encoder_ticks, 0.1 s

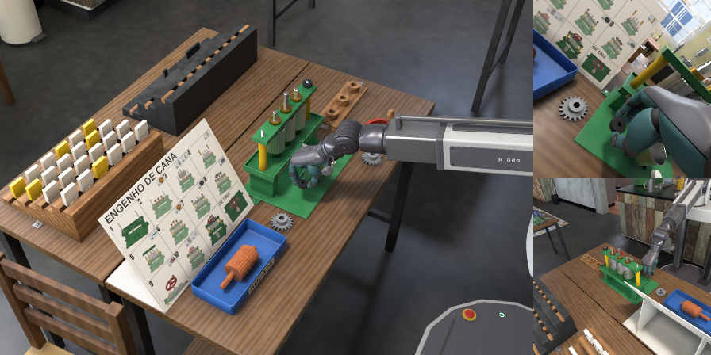R joints -8 77 103 -7 -41 11, 722 97 97, 0 0 -100, 100 1 0, 22, tips 15 29 122, 24 67 122, 6 64 123, -8 29 64, -17 31 57. Torso joints 707. Base. Camera 215 1208 1324, 35 -62 -70, -87 -49 0
1955,2925,103,1967,1586,2177,22,15,29,122,24,67,122,6,64,123,-8,29,64,-17,31,57,707,0,0,2048

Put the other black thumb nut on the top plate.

1962,2985,108,2004,1530,2119,7,15,41,118,23,62,121,6,56,120,-8,29,63,-16,31,58,707,0,0,2048
